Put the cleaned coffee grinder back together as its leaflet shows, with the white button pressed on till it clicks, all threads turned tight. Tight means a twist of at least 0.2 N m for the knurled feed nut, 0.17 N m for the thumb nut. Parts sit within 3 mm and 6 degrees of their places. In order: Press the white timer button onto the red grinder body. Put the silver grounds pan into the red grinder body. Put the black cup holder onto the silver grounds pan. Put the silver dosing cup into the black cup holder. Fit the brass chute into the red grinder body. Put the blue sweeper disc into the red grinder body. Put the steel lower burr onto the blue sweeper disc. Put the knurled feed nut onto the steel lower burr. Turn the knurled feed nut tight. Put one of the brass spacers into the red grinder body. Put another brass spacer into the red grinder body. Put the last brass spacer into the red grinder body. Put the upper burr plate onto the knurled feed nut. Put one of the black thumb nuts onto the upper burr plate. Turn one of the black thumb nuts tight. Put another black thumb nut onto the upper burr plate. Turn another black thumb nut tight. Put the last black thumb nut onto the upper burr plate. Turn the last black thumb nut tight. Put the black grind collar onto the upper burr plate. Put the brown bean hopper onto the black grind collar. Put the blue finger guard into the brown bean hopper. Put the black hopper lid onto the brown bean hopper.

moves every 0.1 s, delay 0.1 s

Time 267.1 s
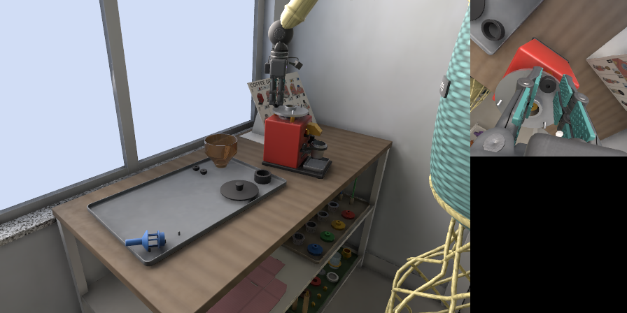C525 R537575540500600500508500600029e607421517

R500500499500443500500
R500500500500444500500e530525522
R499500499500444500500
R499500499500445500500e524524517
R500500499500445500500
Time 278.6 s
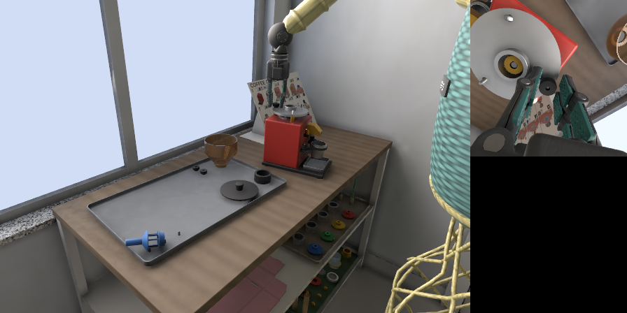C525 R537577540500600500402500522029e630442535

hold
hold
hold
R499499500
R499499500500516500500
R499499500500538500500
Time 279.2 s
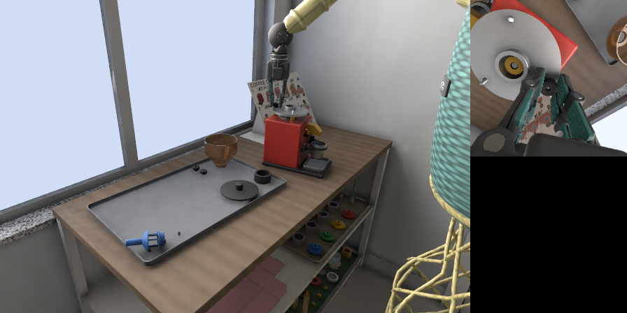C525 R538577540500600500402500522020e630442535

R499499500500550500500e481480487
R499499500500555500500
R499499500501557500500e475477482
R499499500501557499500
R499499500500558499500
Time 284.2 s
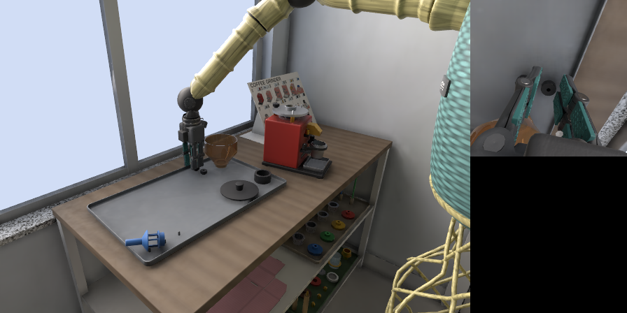C525 R461626509500600501431500572030e546483508

R503502504500501500500
R502501503
R501502502
R501503502
R501505501
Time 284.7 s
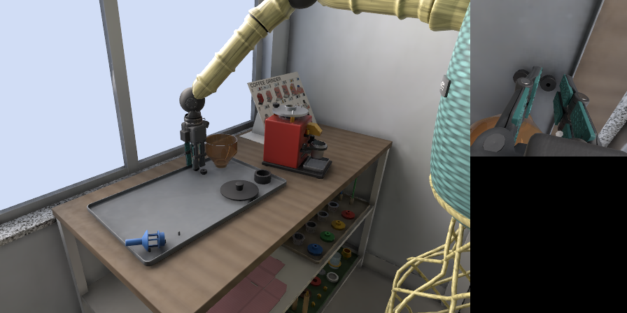C525 R462627512500600500432500573030e547484509

R500505500
R500505499
R500504499
R500503500
hold
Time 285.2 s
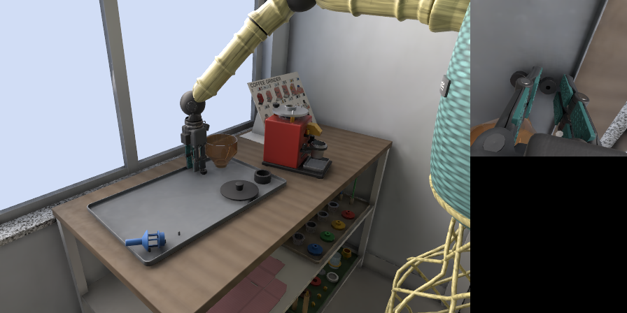C525 R463630512500600500432500573030e547486509

hold
R500500499500500500482
hold
hold
hold
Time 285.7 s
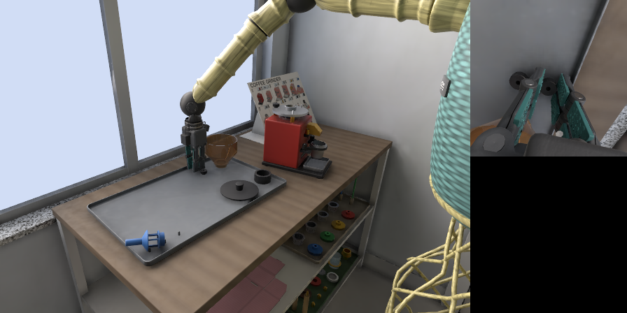C525 R463631512500600500432500573022e547486509

hold
hold
R500489500
R500477500
R500462499e510474505
R502453499
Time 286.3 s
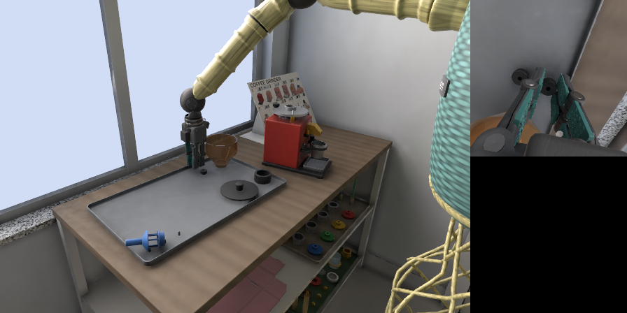C525 R462626512500600501432499573021e548482509

R507449501
R515451504
R526457507
R537463511499501499500e536466517
R543468512e540469518
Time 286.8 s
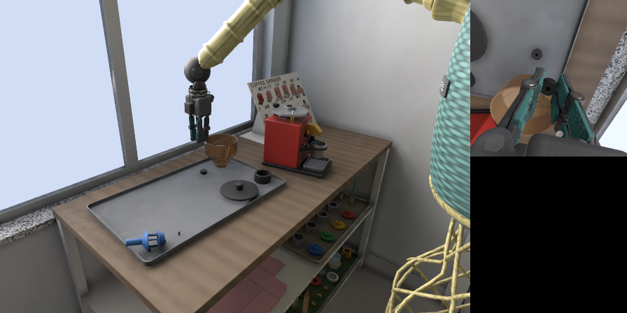C525 R469601514499600501432499573021e558461513

R545471513e541470516
R545472513e542472514
R545472512e543474513
R545473512e545475512
R546473513e546477510
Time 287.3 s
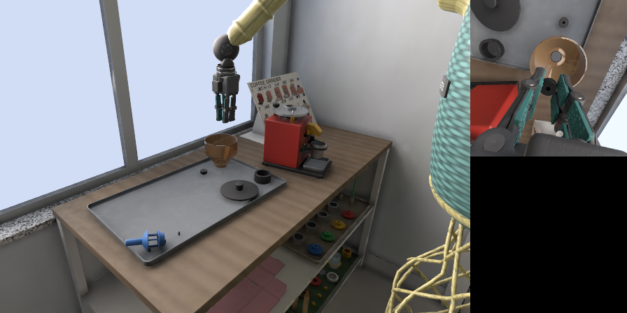C525 R493584521499600500432499573021e582444521

R546473513500501499500e549479509
R546473513e550481508
R547475513e551483507
R548478513e552487506
R550484513e551491505
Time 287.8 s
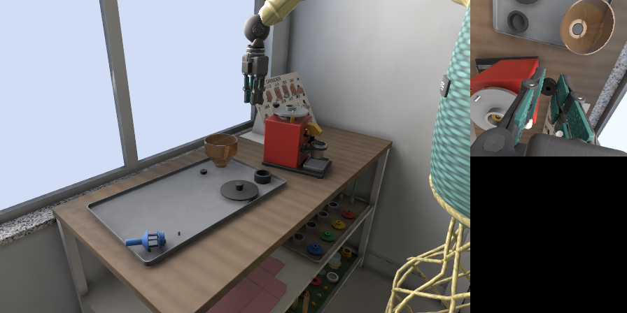C525 R518570528499600500433499574021e610433526

R551490514e552495505
R552496515e551499505
R552500514e549501503
R552505514500501499500e546503502
R549509514e541504501
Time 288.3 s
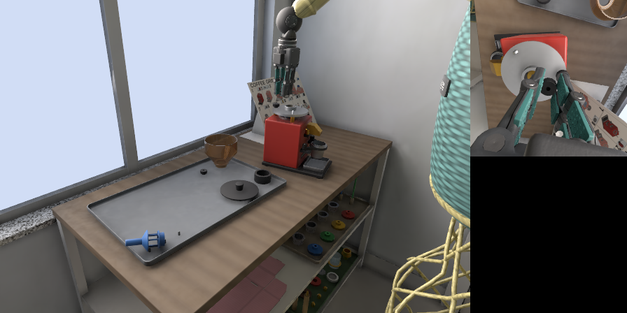C525 R543564535499600500433499574021e639430529

R535514510e525506502
R520516505e507506502
R508511502e499503501
Re499501501
hold
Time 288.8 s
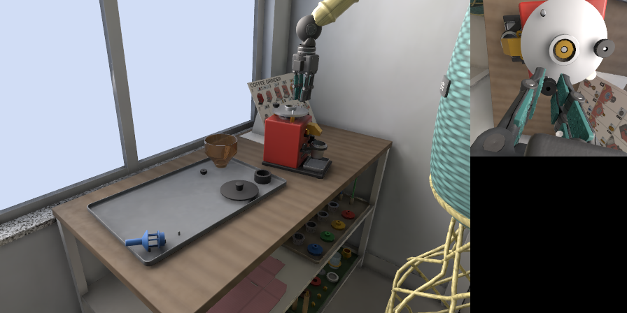C525 R561571541499600500433499575021e651433530

hold
hold
hold
hold
hold
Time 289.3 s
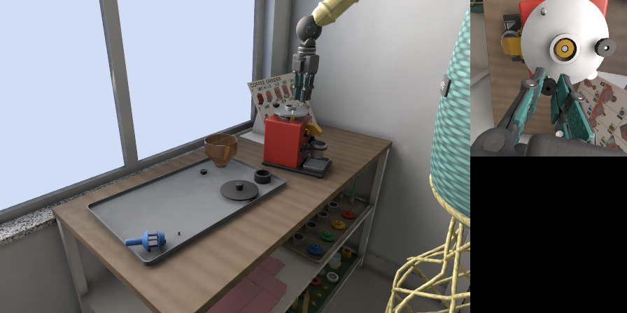C525 R561571541500600500433499575021e651433530

hold
R500500499
R500502499
R500503499
R500502499
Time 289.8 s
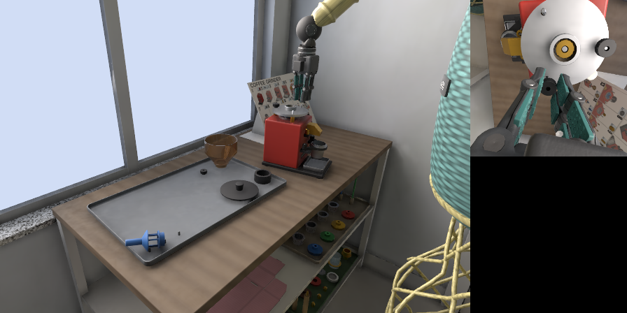C525 R562571541500600500433499575021e651433530

R500502499
R501503499
R500504499
R500504499
R500504500
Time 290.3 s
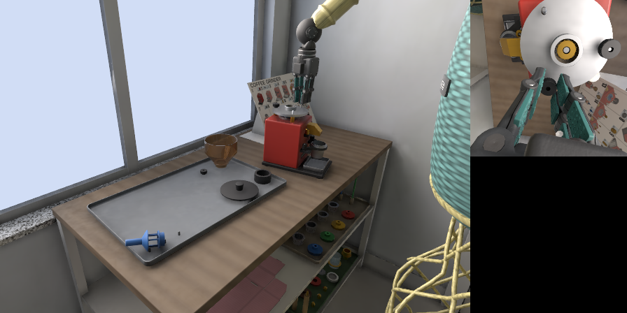C525 R562573541500600500433499575021e650434531

R500505499
R499504499
R499504499
R500499499
hold
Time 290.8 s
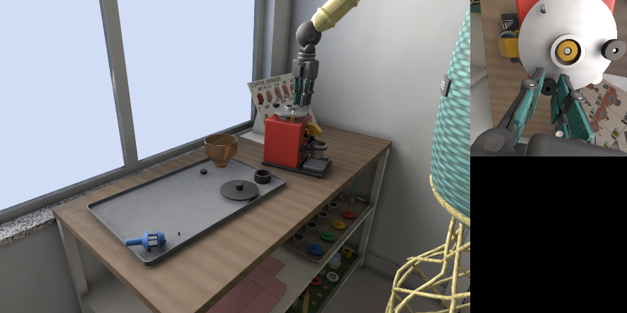C525 R562575541500600501433499575021e649435531

hold
hold
hold
hold
R499499499500522501500
R500499500499544501500e482483491
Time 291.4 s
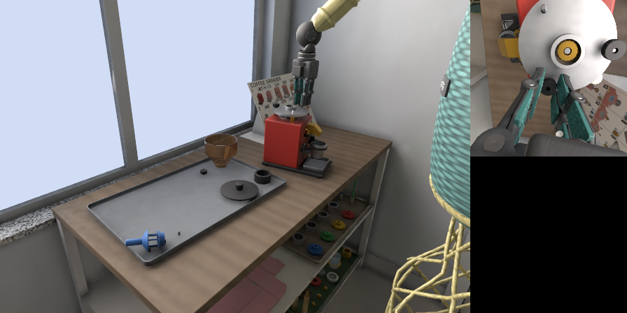C525 R562575541500600500433500575021e649434531

R500499500499551500500e478481489
R500499500500551500500e473479486
R500499500500551500500
R500499500500551499500e467478483
R500499500500552499500
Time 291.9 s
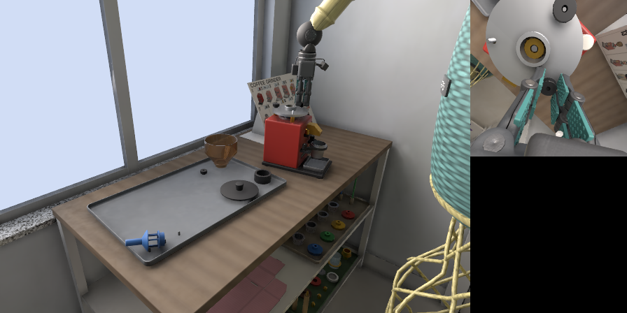C525 R562575541499600500518500598021e636423524

R500499500499552500500
R500499500499551499500e466484481
R500499500500551499500
R500499499500551500500e467487481
R500499499500551499500
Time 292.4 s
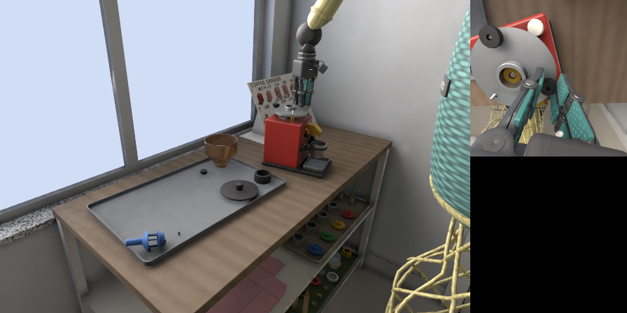C525 R562576541499600500588501548021e617414514

R500499500500551499500
R500499499500551500500e472493482
R500499499500551500500
R500499500500548499510
R500498499500529499508
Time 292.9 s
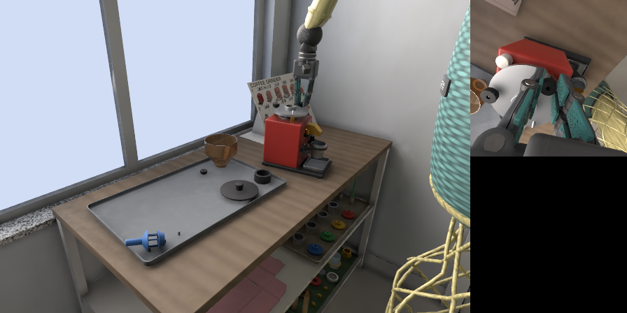C525 R562576541498600500583501445021e601409505

R500497499
R501497500500501499500
R501498500
R500498499
R499498499500495500500
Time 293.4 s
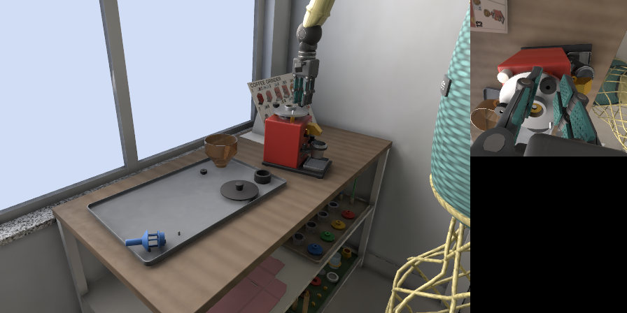C525 R562575541500600500566500425029e596408501

R500498499500475500500
R501499500500453500500e529504517
R501500500500443500500
R500501500500442501500
R499500500500442500500e536510522
